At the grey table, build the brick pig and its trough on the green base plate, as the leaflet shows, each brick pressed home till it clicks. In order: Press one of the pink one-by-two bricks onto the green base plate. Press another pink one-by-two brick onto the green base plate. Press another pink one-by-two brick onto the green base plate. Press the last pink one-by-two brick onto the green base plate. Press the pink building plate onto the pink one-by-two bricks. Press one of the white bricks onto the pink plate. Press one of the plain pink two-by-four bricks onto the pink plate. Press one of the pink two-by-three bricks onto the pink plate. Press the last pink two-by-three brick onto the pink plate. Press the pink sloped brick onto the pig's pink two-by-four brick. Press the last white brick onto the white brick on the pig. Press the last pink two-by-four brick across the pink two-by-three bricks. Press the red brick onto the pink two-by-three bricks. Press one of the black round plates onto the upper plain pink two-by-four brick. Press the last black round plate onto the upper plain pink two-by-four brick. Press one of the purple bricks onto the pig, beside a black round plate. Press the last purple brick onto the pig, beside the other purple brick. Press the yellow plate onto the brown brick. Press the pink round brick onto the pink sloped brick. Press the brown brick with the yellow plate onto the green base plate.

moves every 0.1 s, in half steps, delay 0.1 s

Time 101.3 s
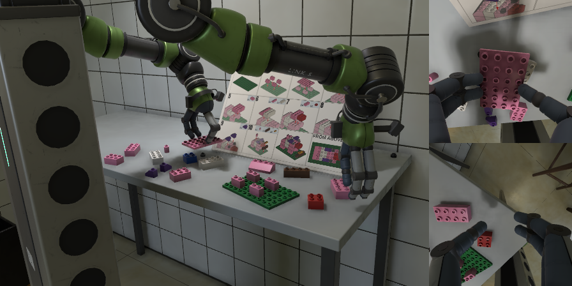C518 R563580429500600500504500400042t500470646i512529646m488529647e484492400 L487579511498600502554503416047t500533629i512469631m488469631e413491479

L553500402500596500500
L558500402498594501500
L562500402498594501500
L566500401497594499500
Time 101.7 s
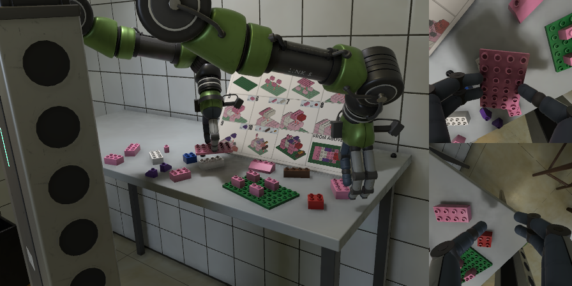C518 R563580429500600500504500400042t500470646i512529646m488529647e484492400 L495579496500600504504504400047t500533629i512469631m488469631e418492486

L570500399497594499500
L572502395498592501500
L573504397498588501500
L563506408498574501500t500486495i500512496
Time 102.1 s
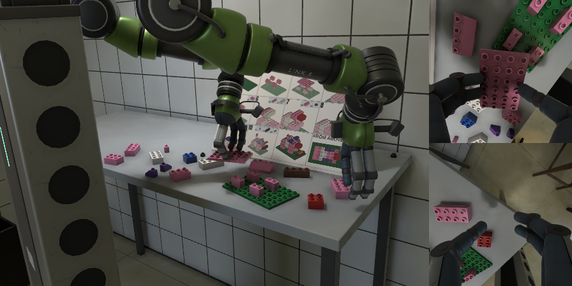C518 R563580429500600500504500400042t500470646i512529646m488529647e484492400 L506580480501600503454503411047t500533629i512469631m488469631e433492490

L550508423498560501500
L535512442500542500500
L524516458499530498500
L514520474
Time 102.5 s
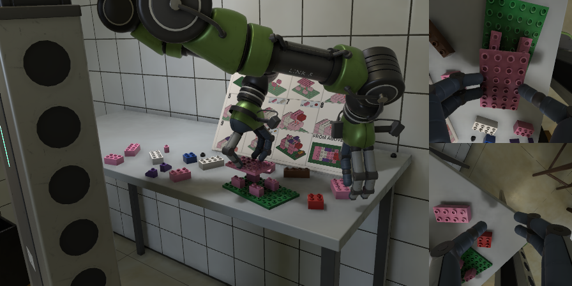C518 R563580429500600500504500400042t500470646i512529646m488529647e484492400 L516581467502600502425503434047t500533629i512469631m488469631e449490487

L508522485
L502518495
hold
hold
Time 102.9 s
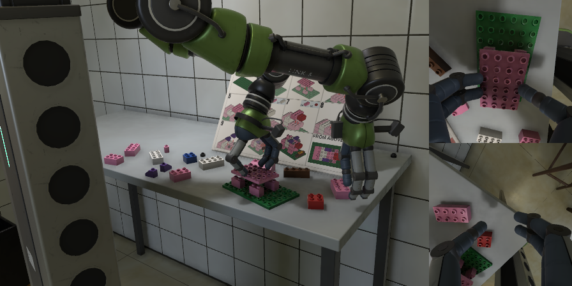C518 R563580429500600500504500400042t500470646i512529646m488529647e484492400 L518585464503600502420503439047t500533629i512469631m488469631e455488485

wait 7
L496500500
hold
L496502500
L497504499
